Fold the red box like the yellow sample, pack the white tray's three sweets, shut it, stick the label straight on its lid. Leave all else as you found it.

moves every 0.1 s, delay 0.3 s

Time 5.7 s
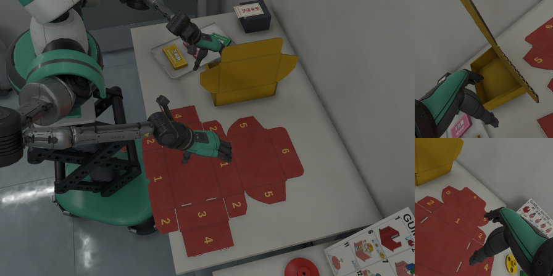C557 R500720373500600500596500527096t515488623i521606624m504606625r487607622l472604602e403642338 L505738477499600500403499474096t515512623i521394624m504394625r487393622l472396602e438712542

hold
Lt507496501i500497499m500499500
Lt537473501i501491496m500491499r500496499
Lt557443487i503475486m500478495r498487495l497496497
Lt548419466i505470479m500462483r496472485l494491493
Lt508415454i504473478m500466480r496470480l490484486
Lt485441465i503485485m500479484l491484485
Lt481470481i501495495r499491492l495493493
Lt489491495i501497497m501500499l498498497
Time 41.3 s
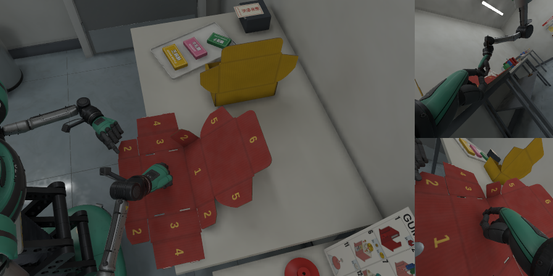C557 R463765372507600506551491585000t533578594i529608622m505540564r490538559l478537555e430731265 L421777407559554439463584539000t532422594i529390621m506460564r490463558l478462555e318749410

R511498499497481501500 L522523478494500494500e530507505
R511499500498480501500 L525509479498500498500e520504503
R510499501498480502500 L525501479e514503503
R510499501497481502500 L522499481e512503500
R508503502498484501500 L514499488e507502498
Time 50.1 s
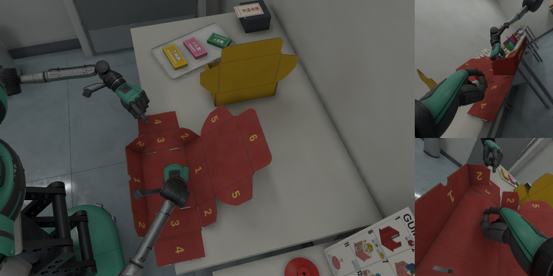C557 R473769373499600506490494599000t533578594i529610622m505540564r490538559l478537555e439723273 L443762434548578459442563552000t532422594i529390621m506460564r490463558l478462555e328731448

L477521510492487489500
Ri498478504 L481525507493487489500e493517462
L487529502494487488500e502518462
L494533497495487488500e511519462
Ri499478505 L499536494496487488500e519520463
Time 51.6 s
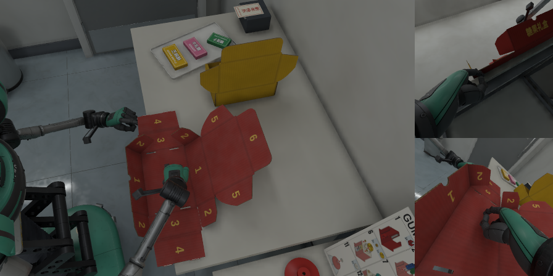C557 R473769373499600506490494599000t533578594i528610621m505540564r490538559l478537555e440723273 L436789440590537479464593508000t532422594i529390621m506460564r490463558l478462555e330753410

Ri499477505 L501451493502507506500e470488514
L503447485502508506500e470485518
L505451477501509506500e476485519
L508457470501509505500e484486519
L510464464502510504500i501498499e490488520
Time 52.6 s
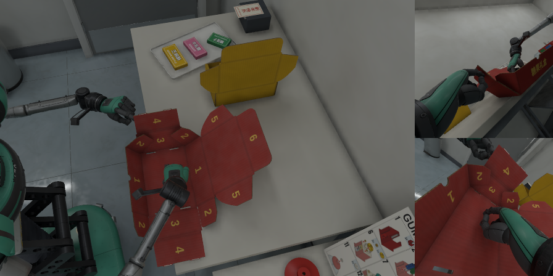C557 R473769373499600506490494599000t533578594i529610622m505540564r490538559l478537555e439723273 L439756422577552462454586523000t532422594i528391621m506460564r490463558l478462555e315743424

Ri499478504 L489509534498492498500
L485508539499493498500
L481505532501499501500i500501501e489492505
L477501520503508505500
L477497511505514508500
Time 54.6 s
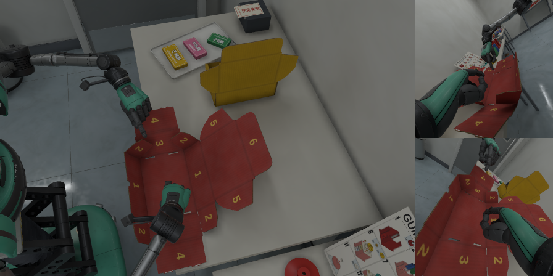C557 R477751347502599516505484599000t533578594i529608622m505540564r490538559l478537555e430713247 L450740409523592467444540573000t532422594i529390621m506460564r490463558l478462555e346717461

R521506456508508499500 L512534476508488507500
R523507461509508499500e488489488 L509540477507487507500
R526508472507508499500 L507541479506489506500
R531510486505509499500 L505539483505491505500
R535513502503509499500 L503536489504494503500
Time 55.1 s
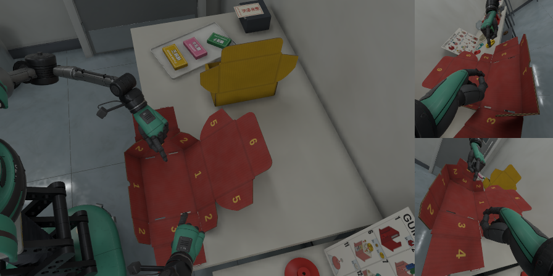C557 R488754322507595530520469593000t533578594i529610622m505540564r490538559l478537555e418704232 L461751396510599489429515568000t532422594i529390621m506460564r490463558l478462555e366721455

R539515513502509499500 L502534496
R532512516502507499500 L500525499
R516506510 L498515501i499501500
R505502503 L498513500i498504502
Li498505502
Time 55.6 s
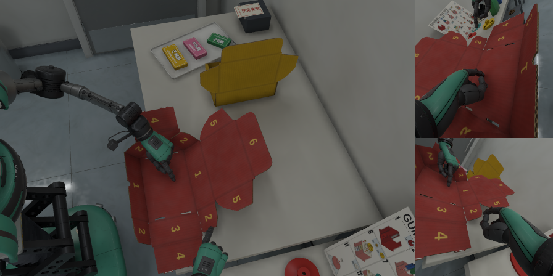C557 R505759317514592537533460586000t533578594i529610622m505540564r490538559l478537555e421712237 L463770389504600498419504558000t532422594i530389621m506460564r490463558l478462555e370728448

hold
Li499506503
hold
R503502500 Li499507503
R503502499 Li499509504
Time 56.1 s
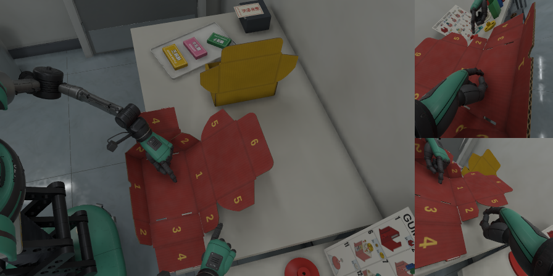C557 R509761319516591537535459584000t533578594i529610622m505540564r490538559l478537555e423715241 L463771389507600495419508558000t532422594i529385619m506460564r490463558l478462555e368729448

Li498510504
Li498510504
Li498510504
Li499511504
R502501501e498507503 Li499512504
Re495517508
Re492523511 Li499513504
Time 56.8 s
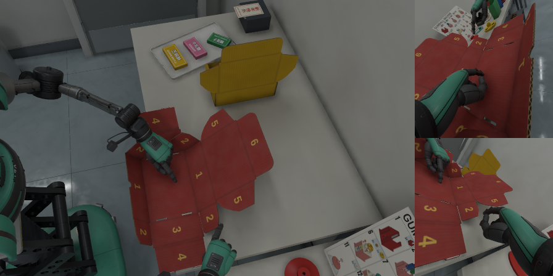C557 R509761319516591537535459584000t533578594i529610622m505540564r490538559l478537555e423715241 L463771388507600495419509558000t532422594i529387620m506460564r490463558l478462555e368729448

Re492524513 Li498513504
Re492525516 Li498513504
Re492526519 Li498514505
R501501501e493526522
Re493525525 Li498515505
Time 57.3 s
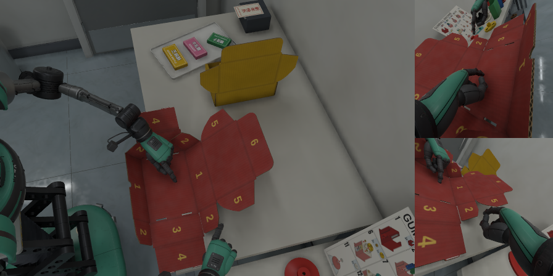C557 R509761319516591538535459584000t533578594i529610622m505540564r490538559l478537555e421723245 L463771388507600495419509558000t532422594i529388620m506460564r490463558l478462555e368729448

Re496517519
R501501500 Li498516505
hold
Li498517505
hold
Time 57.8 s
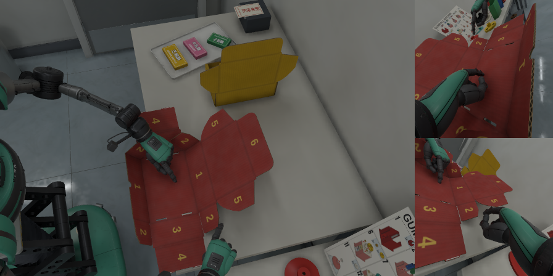C557 R509761319516591538535459584000t533578594i529610622m505540564r490538559l478537555e417735256 L464771388507600495419509558000t532422594i529388621m506460564r490463558l478462555e368729448

R501503501
R496519505498499501500 Li498517505
R489536509497498502500 Li498518505
R480532508498498501500
R470518506498496501500i502497501
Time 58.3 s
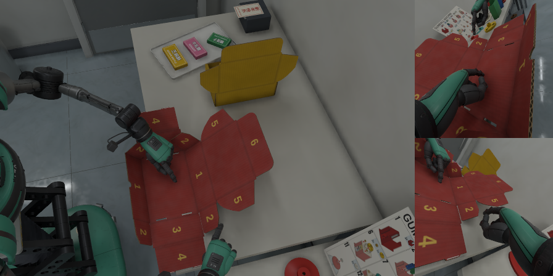C557 R509764320516592537535460585000t533578594i529610622m505540564r490538559l478537555e417736257 L464771388507600495419509558000t532422594i529388621m506460564r490463558l478462555e368729448

R466501505497492501500
R467489507497489502500i511496502 Li497512502
R469485514497489502500i513499501 Li498509502
R471486523497491501500i515502500 Li498506502
R473490531496498501500i515502499 Li498504501
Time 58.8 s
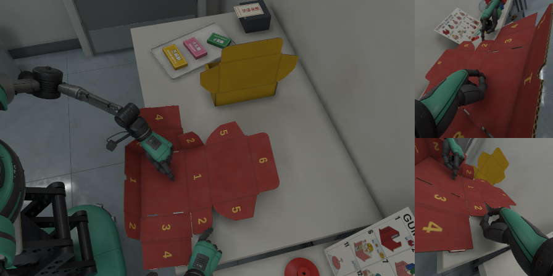C557 R498769320514593535532462587000t533578594i517608622m505540564r490538559l478537555e410738254 L463770388508599494419510558000t532422594i529399624m506460564r490463558l478462555e368729448

R481490532497507501500i509500499 Li498504501
R488494531498513501500i505501499 Li498503501
R494499529499517501500i505503498e491511511 Li498501501
R498503528499519501500i504504498e490515518 Li498500501
R500506528499519501500i503506498e490518525 Li499499500
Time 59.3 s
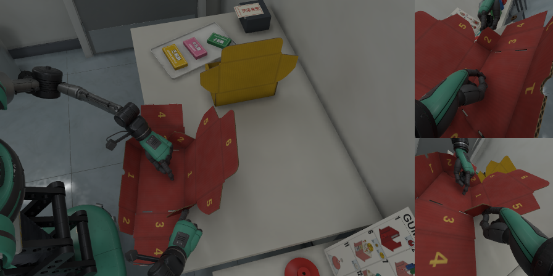C557 R485762333512594531534467588000t533578594i533606622m505540564r490538559l478537555e406738251 L463770388508599494419510558000t532422594i528399623m506460564r490463558l478462555e368729448

R504509526498520500500i500504499
R506511521499518500500i498504499 Li499500500
R501503501500505499500i497502499 Li499500500
R492494479502491499500i497501500 Li499500500
R480494469504485497500i497500500
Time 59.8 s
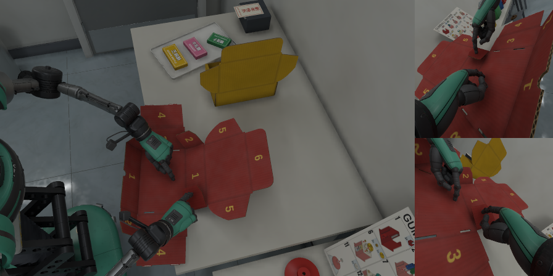C557 R484764346520595524562469572000t533578594i536610621m505540564r490538559l478537555e401746261 L463770389508600494419510558000t532422594i528394622m506460564r490463558l478462555e368729448

R470501470505485497500
R466502469505487497500i496499501e469475458 Li500504502
R468497466505490498500i497499501e466473462
R473490461504492499500i498498501e466471467
R477484456503494499500e464474476 Li500506503
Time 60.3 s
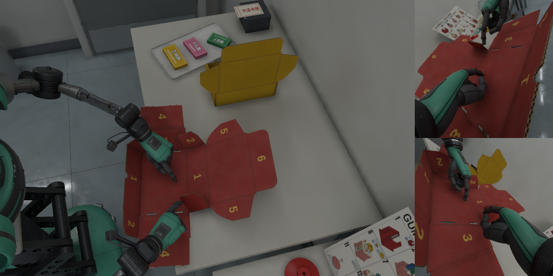C557 R474763336520593532549462579000t533578594i532612620m505540564r490538559l478537555e394740249 L463771388507600495419509558000t532422594i528388620m506460564r490463558l478462555e368729448

R476488455502495499500e458481487 Li500507503
R473497457502495500500e453489498 Li500508504
R470508460503494500500e452493506
R469516463503494500500 Li500508503
R479514476 Li500509503
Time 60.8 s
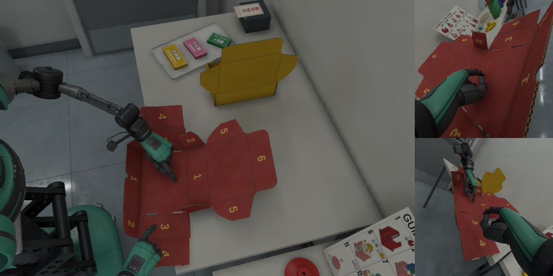C557 R459758315520590539538456581000t533578594i529610621m505540564r490538559l478537555e374728235 L463771389507600495419509558000t532422594i528387620m506460564r490463558l478462555e368729448

R492506490501499500500
hold
Li500510503
R502503501
R503516512497499501500 Li500509503
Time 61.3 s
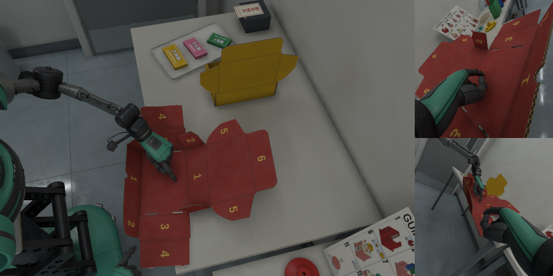C557 R448762303518588544533453582000t533578594i529610621m505540564r490538559l478537555e356726239 L463771389507600495419509558000t532422594i529388621m506460564r490463558l478462555e368729448

R505529524495500502500 Li500510503
R516523523494500502500 Li500511504
R528507517494499502500
R536497515496494502500 Li500512504
R538493518497489501500
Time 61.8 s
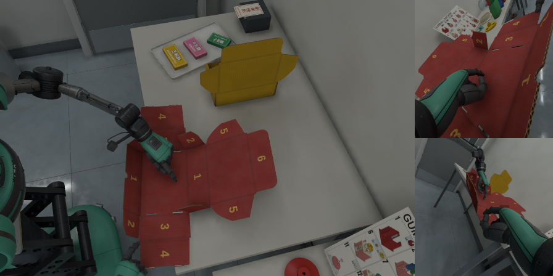C557 R450770309516590540534457584000t533578594i529610621m505540564r490538559l478537555e359727238 L463771389507600495419509558000t532422594i529388620m506460564r490463558l478462555e368729448

R535492521498484500500 Li500513504
R528492524498482500500
R519492529499481501500
R511491533499482500500 Li499513504
R500492533499483500500
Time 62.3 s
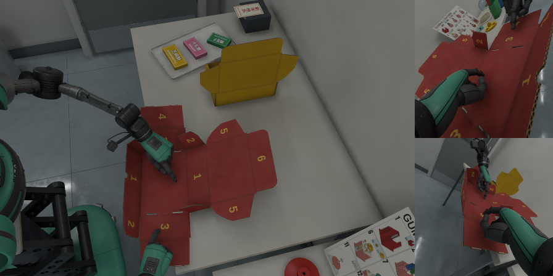C557 R468768320506593535515464592000t533578594i529610621m505540564r490538559l478537555e393730238 L464771388507600495419509558000t532422594i529389621m506460564r490463558l478462555e368729448

R490494532498484500500
R481500526498485500500 Li499514504
R478504518498487500500
R496502504500496500500
R519496491502506500500
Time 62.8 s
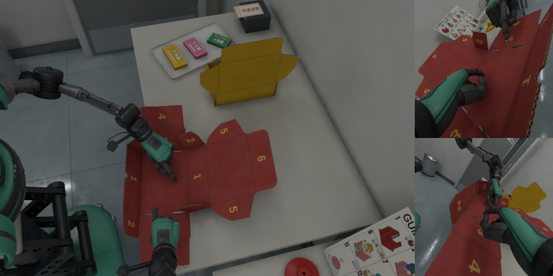C557 R467765335496594533488467594000t533578594i529610621m505540564r490538559l478537555e409732246 L464771388507600495419509558000t532422594i529389621m506460564r490463558l478462555e368729448

R528491489501513500500 Li499515504
R524489494499515500500
R519488499498515500500
R515485502498514501500 Li499515505
R510481504500508506500
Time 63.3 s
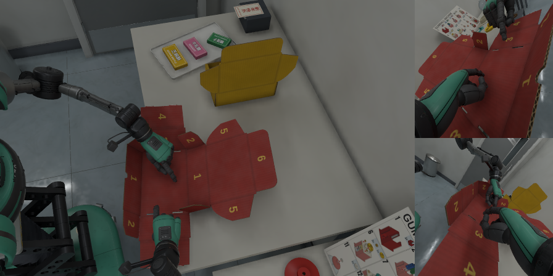C557 R470763335497594533492467594000t533578594i529610621m505540564r490538559l478537555e411733247 L464771388507600495419509558000t532422594i529389621m506460564r490463558l478462555e368729448

R506477505502501512500
R504475506503498515500
R503475506503497515500
R502483504503497510500 Li499516504
R502493502
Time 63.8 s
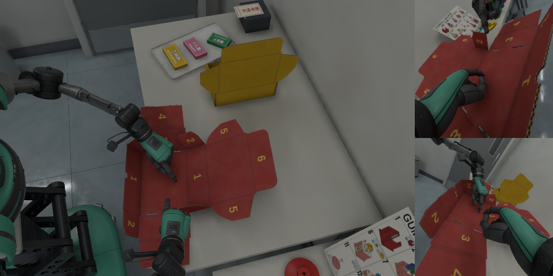C557 R475753336491594533509468594000t533578594i529610621m505540564r490538559l478537555e414731247 L464771388507600495419509558000t532422594i529389621m506460564r490463558l478462555e368729448

R501500500500500501500
hold
hold
R493503490501507497500 L502512503
R483504479501514493500 L506512504i499516505
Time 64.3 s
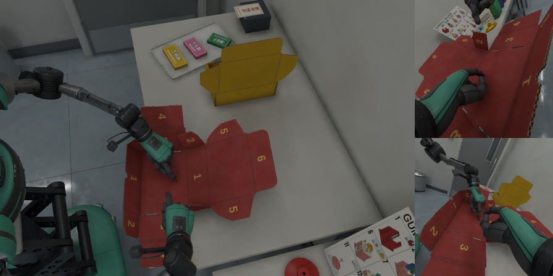C557 R475747338479591535510466594000t533578594i529610621m505540564r490538559l478537555e420730251 L464771388508600495419509558000t532422594i529390621m506460564r490463558l478462555e368729448

R477505474501516491500 L508512504
R478505476501516491500 L509513505i497513504
R479507478501516491500 L511514507i495511503
R478509478501516492500 L512515507i493508502
R475511477501516492500 L508515506i491510503
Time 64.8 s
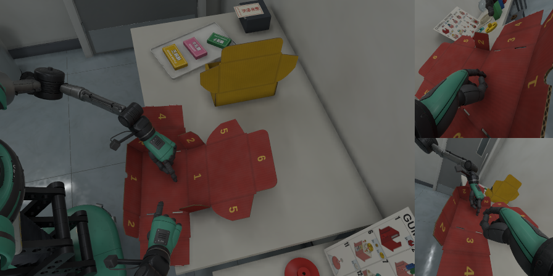C557 R468748329496592539524463590000t533578594i529610621m505540564r490538559l478537555e406728240 L466770388507600494420510559000t532422594i533396623m506460564r490463558l478462555e370729447

R472514478501514493500 Li491509502
R468519479501510496500 Li491508502
R466524482501506499500 Li491508502
R466528487501503500500 Li491507502
R470531494501502500500 Li493507502
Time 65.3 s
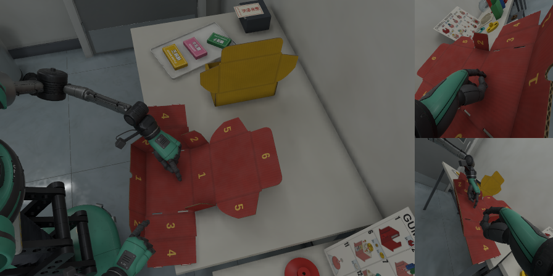C557 R455752317521590539542456579000t533578594i529610621m505540564r490538559l478537555e370727235 L469770389507600494420510559000t532422594i533395623m506460564r490463558l478462555e373729446

R483535509499501502500 Li492507502
R497536521496501503500 Li492507502
R503524518
Li493508503
Li493509503
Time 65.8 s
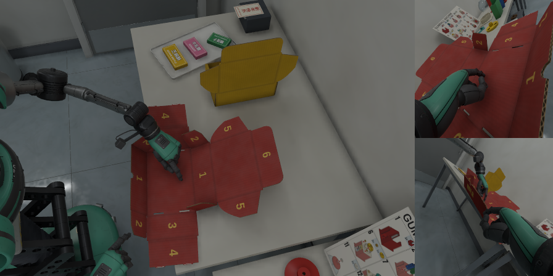C557 R440768315523590538546455577000t533578594i529610621m505540564r490538559l478537555e345723243 L469771389507600494420509560000t532422594i530391621m506460564r490463558l478462555e373729446

Li494509503
R504501500499499501500
R516500499498498502500 L499512503
R529499498498496502500 L498512503i495509503
R534496499498496501500 Li496510504
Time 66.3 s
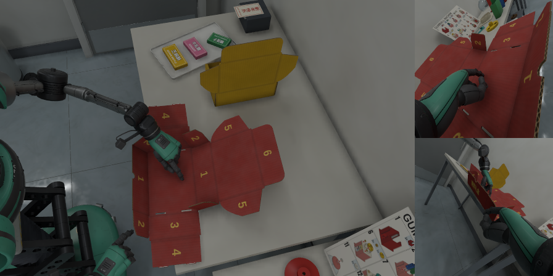C557 R441772318522591536547458578000t533578594i529610621m505540564r490538559l478537555e348726243 L470771390507600494420509559000t532422594i527390621m506460564r490463558l478462555e373729446

R533494502498496501500 L499512504
R532493507498493501500 Li497511504
R533493512498488501500 Li498510504
R530494515499486501500 Li498512504
R525494515499487501500i499502499
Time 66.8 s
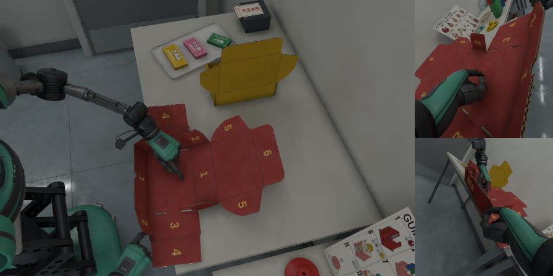C557 R454770318518592534542461582000t533578594i529609622m505540564r490538559l478537555e364731240 L469771390507600495420509559000t532422594i527388621m506460564r490463558l478462555e372729446

R515496510499492500500
Li498512503
R501501501
Li498511503
Li498513504
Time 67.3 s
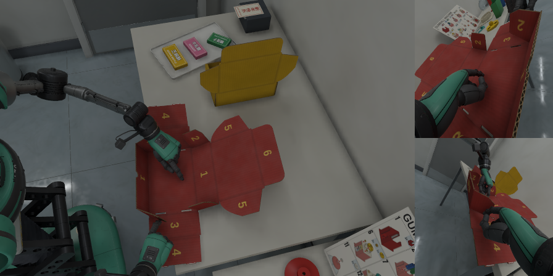C557 R465767324510593535524464590000t533578594i529609621m505540564r490538559l478537555e388733240 L469771390507600495420509559000t532422594i528389621m506460564r490463558l478462555e372729446

Ri500502500
hold
Li497514504
R501500501i500502499
Ri500503499 Li498515505
hold
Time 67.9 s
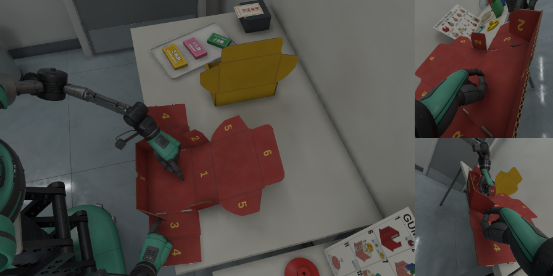C557 R465767324510593535525464590000t533578594i529610622m505540564r490538559l478537555e388733240 L469771390507600495419509559000t532422594i529388620m506460564r490463558l478462555e372729446

Ri500502499
Ri500503498 Li497515505
R502501503500498501500 Li497516505
R507498512499493501500i500501499
R511495522499488500500i501499500
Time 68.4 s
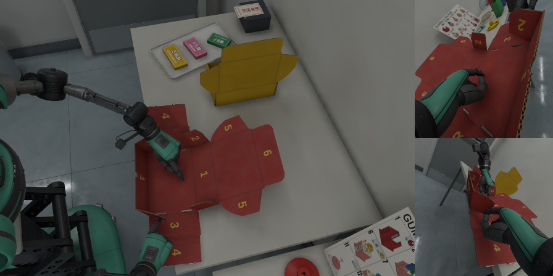C557 R465767324510593535525464590000t533578594i529611621m505540564r490538559l478537555e388733240 L469771390507600495419509558000t532422594i529389621m506460564r490463558l478462555e372729446

R508494527498486500500
R500495528498486501500i501500500
R493497526499487501500i500500501
R489499524499488500500
R484503521499488500500 Li498516504
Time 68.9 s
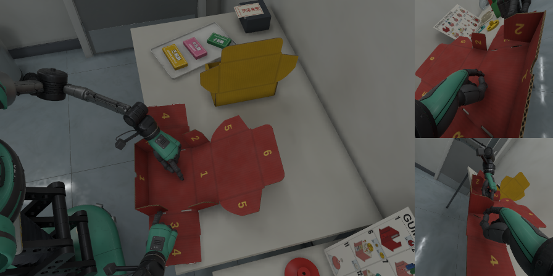C557 R467765333504594534509466594000t533578594i529610621m505540564r490538559l478537555e402735245 L469771390507600495419509558000t532422594i529389621m506460564r490463558l478462555e372729446

R484505515499490500500i501502499
R501501501500499500500
R520494488501508500500 Li497517504
R527490486501513501500
R524490492499515501500
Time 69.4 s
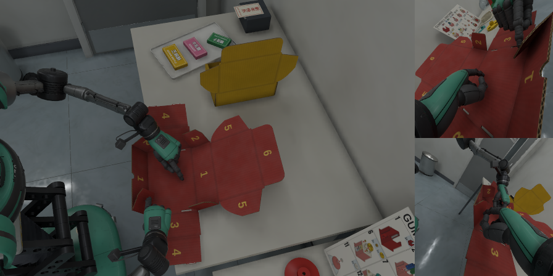C557 R461765343497595532491468594000t533578594i528610622m505540564r490538559l478537555e407736250 L469771390507600495419509558000t532422594i529389621m506460564r490463558l478462555e372729446

R519488498498515500500i500499500
R515485501498514501500
R511481503500507507500
R507477505503501512500 L498512503504500505500i497518505
R505474506505497515500
